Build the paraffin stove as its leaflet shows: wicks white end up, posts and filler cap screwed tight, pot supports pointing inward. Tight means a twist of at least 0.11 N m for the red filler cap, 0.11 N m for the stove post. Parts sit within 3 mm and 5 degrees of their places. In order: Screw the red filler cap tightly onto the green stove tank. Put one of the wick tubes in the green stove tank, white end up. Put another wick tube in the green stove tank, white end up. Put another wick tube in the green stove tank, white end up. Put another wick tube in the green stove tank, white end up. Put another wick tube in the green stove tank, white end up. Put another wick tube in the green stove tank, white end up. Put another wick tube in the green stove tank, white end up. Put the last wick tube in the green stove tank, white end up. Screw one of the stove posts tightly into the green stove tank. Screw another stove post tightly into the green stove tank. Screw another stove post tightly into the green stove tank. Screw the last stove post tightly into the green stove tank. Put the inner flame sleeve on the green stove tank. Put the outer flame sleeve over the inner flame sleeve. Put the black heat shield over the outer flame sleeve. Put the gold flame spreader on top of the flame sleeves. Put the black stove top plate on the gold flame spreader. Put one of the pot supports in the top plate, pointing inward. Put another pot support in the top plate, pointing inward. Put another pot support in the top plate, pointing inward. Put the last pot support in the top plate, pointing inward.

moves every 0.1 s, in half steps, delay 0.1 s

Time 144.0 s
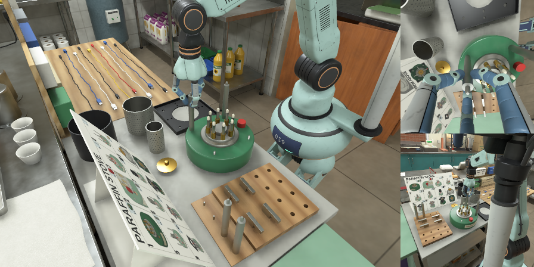C540 R493608419499600500596501472012t500486646i513508645m489507646e570517447

R498506502500622498500
R500504502500620500500
R500504500500622500500
R500506500500620500500
R500506502500622498500
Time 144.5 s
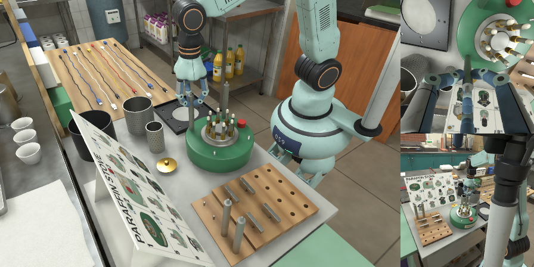C540 R493608419499600500518500402012t500486646i513507645m489507645e570517447

R500504500500622498500
R500504500500622498500t501513494i482490490m517491490
R502506500500622500500
R502506500502622500500
R502504500500622498500
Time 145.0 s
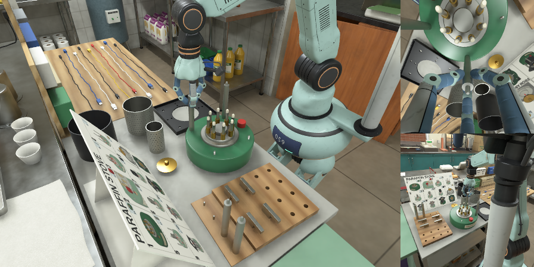C540 R493608419499600500413499450012t500486646i513507645m489507645e570517447

R500506498500622498500
R500506498500620500500
R500504498500620500500
R500506498500622500500
R500506498500622500500
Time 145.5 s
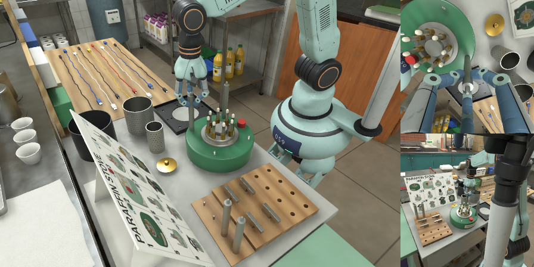C540 R493608419500600500412500547012t500486646i513507646m488507646e570517447

R500504498500620498500
R498506498500620498500
R498506498500622500500
R498506498500620500500
R498506498500620500500
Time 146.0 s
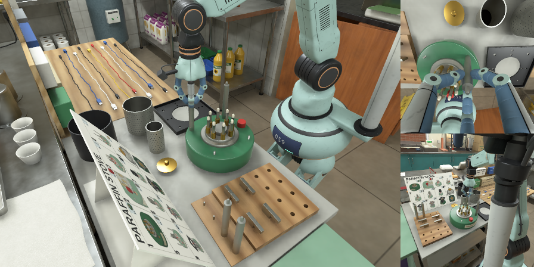C540 R493608419499600499515501599012t500486646i513508646m488507646e570517447

R498506500500622498500
R498506500500612498500
R498506500502570500500
R498504500502526500500
hold
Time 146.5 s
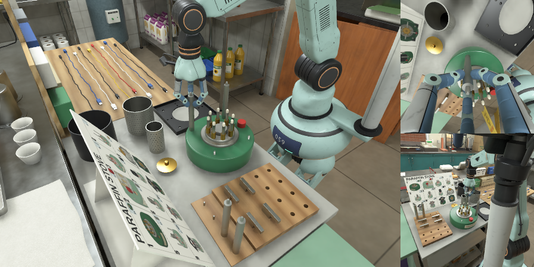C540 R493608419499600500585501553012t500487646i513508646m488507646e570517447

hold
Rt501510495i486492492m513492492
R500502500500492500500t500503499i495497498m505497498
R500500500500450500500t500499500i501500500m499500500
R500496502500406500500t500497500i503501500m498502500
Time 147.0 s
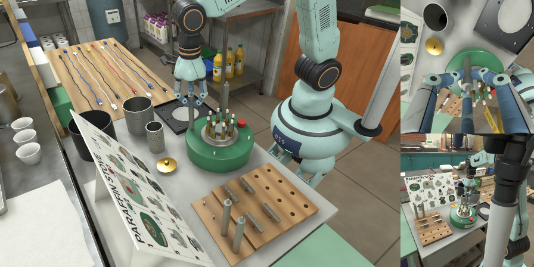C540 R493608419500600500577500564014t500485646i513509646m487507646e570517447

R500496502500384500500t500497500i503501500m498502500
R500498500498382500500
R500500500498378500500i501500500
R500500500500380500500t500499500m499501500
R500500500500380500500t500498500i501500500m498501500
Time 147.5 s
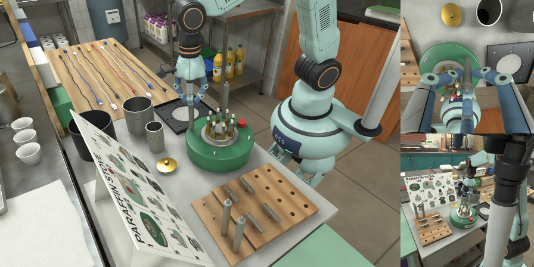C540 R493607419500600500478500598020t500482646i516509646m485509646e571517447

R500500500500380500500
R500500500500378500500
R500500500500378500500t500499500
R500500500500380500500
R500500500500382500500
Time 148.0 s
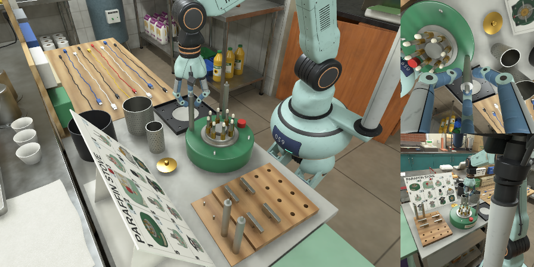C540 R493607419500600500406500533023t500480646i517509646m483510646e571517447

R500500500500380500500
R500500500500380500500
R498500500500378500500
R500500500500380500500
R500500500500382500500
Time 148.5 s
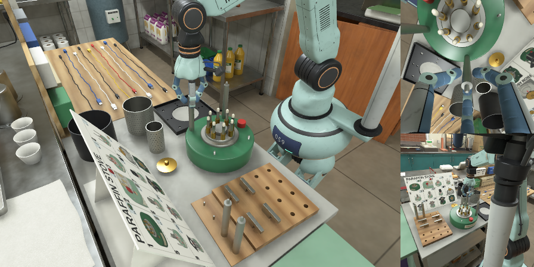C540 R493607419500600500438500422023t500480646i517509646m483510646e571517447

R500500500500380500500
R500500500500380500500
R500500500500380500500
R500500500500380500500
R500500500500388500500t500504500i496498500m504497500
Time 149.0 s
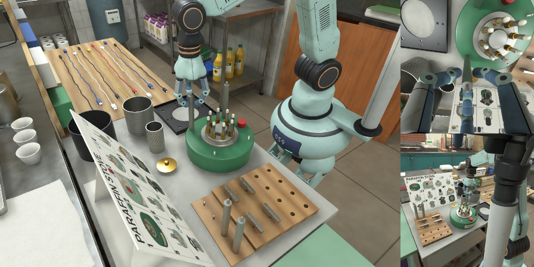C540 R493607419500600500534500406023t500480646i517509646m483510646e570517447

R500500500500432500500
R500500500500474500500t500504500
Rt500504500i496498500m504498500
Rt500501500i499500500m501500500
Rt500504498i495497497m506497497
Rt500507496i490494494m511494494
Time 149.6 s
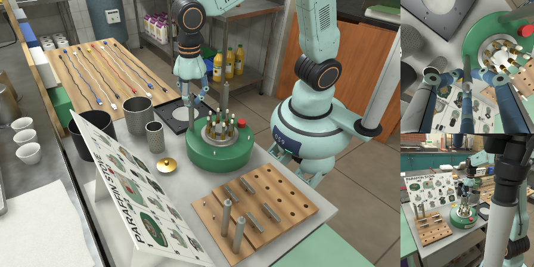C540 R493607419500600500570500428014t500485646i513508646m487507647e570517447

Rt500510495i487492492m514492492
R500500500500510500500
R500500500500550500500
R500500500500594500500m512493493
R500500500500616500500
R500500500500618500500
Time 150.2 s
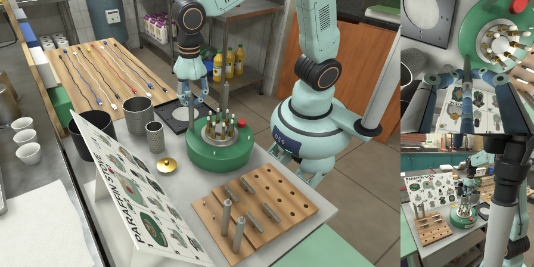C540 R493607419500600500519500402013t500485646i513507646m488507646e570517447

R500500500500622500500
R500500500500620500500
R500500500500620498500
R500500500500620498500
R500500500500618500500
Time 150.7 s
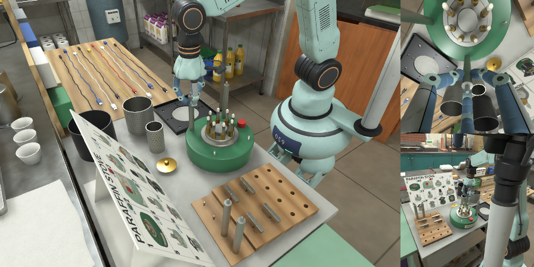C540 R493607419500600500426500432013t500485646i513507646m488507646e570517447

R500500500500620500500
R500500500500620500500
R500500498500620500500i487494493
R500502498500620500500
R500502500500620500500
